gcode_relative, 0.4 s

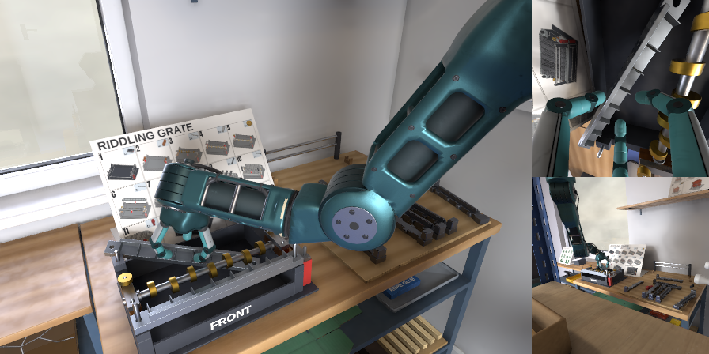R 412 388 85, 23 14 -96, -96 18 -20, 52, tips 0 -34 152, 30 17 152, -29 17 152. Base. Camera -205 324 562, 87 -15 -46, -18 -98 -1

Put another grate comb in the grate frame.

G91 G1 X4.7 Y4.4 Z-19.3 A0.7 B-2.0 C-0.8 S50.0
M100 (thumb) 0.0 -2.1 1.2
M100 (index) 3.9 2.3 1.3
M100 (middle) -4.4 2.6 1.3
